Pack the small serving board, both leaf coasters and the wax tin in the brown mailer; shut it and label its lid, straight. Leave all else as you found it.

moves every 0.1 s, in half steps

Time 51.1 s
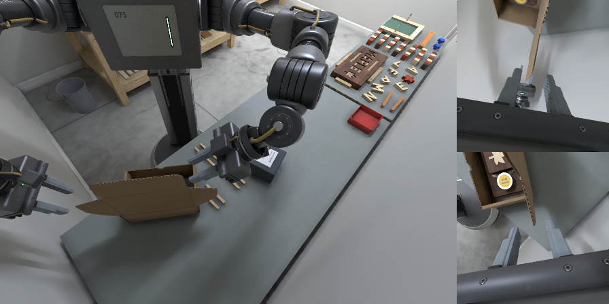C557 R407625289527596504515500401040e365552348 L482604300420558488515500401035e551568374

hold
R497498503
hold
hold
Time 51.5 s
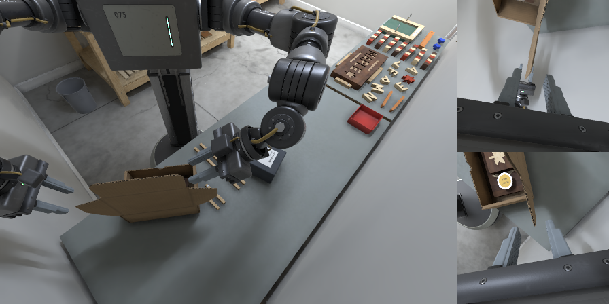C557 R407625289527596504515500401040e365552348 L481604300419558488515500401035e551568374

R506514500500500500497 L485512497
R508528501 L466524497500500500497
R507536502500500500497 L455530496
R506536500500500500494 L457528492
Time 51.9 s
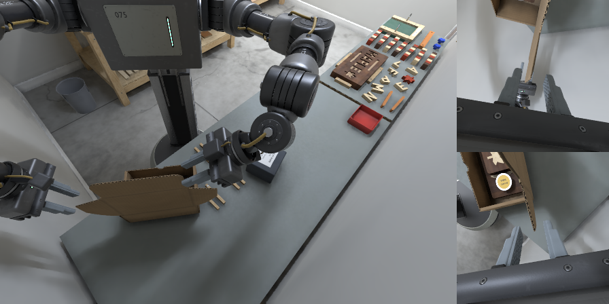C557 R409629289527596504515500401033e365555347 L476608299419557488515500401032e549571372

R507536502 L458528493501500502500
R510532502 L462526495
R507520502 L476516496
hold
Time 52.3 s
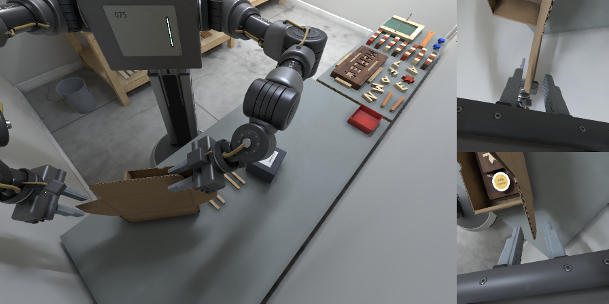C557 R410636289527596505515501401031e365558346 L469613298419557488515501401032e546575369

L498500501500500500497
R500498503500500500470 L500500503500500500468
hold
R500500500
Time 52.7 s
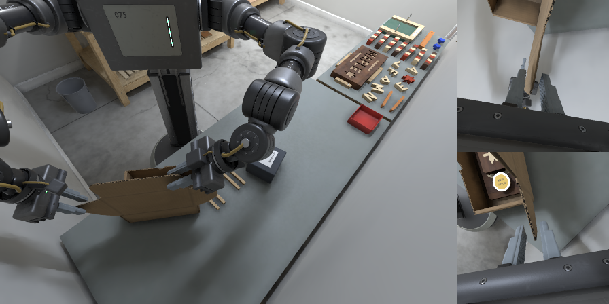C557 R410636290527596505515501401022e364558346 L468613298419557488515501401022e546575369

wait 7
R498500501
hold
hold
R498500501
hold
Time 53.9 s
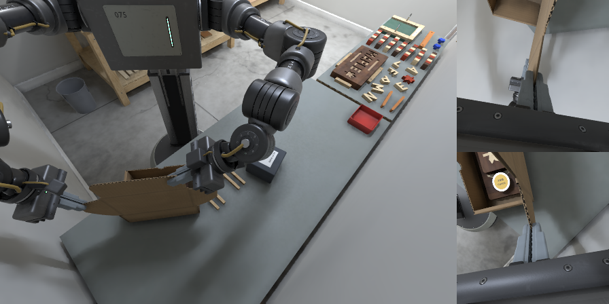C557 R410636290527596504514501401002e364558346 L468613298419557488515501401002e546575369

hold
L499502508481500495500e530500520
L499502517460500492500
L498506523448500491500
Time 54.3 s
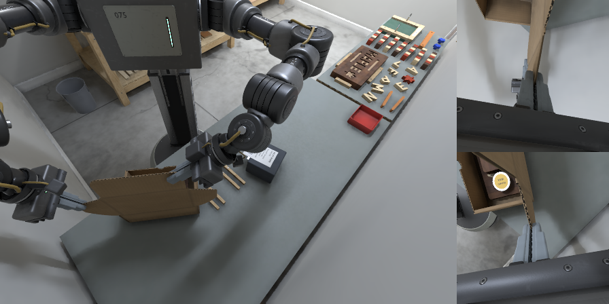C557 R410636290527596504515500401002e364558346 L468613300420556478514483403002e551575373

L498508523447500490500
L500510521445500491500
L498510520447500492500
L498512520447500492500
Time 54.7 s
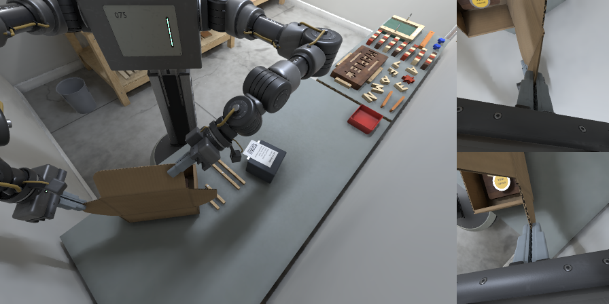C557 R410636290527596504515500401002e364558346 L467615305424549458512447416002e561581381

L500514518447500492500
L499516517447500492500e530540530
Re500500500 L499518514447500492500e525542526
L499520511447500492500
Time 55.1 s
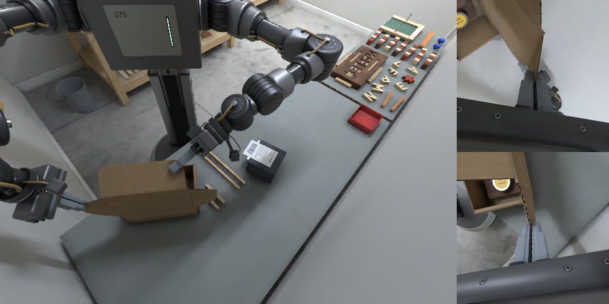C557 R410636290527596504515500401002e364558346 L467618308426534442508419441002e567588387

L499520511447502492500
L499520508448504494500
L498522507446506495500
L498522507448510497500
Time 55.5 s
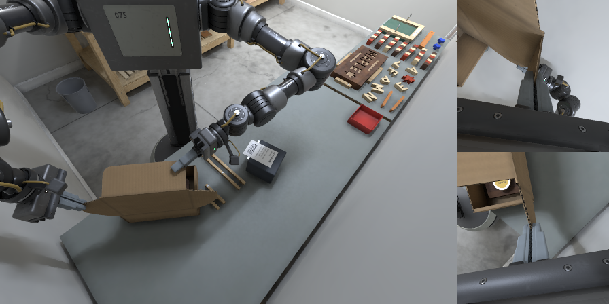C557 R410636290527596504515500401002e364558346 L467622310426514434503403475002e570601391

L498522507449512496500e496554511
L498520504449516496500
L498522501450518493500
L500520500450518490500
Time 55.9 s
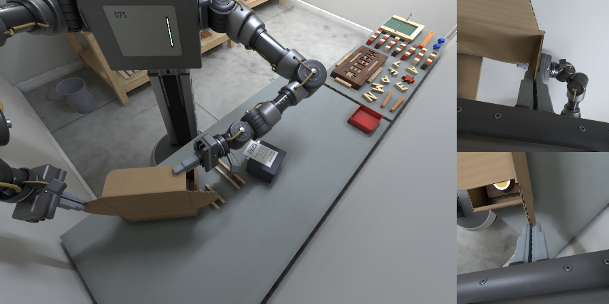C557 R410636290527596504515500401002e364558346 L467627310421495439498401511003e568612392

L499520498448516488500
L500520497448516488500
L500518494449516486500
L502516493449516483500
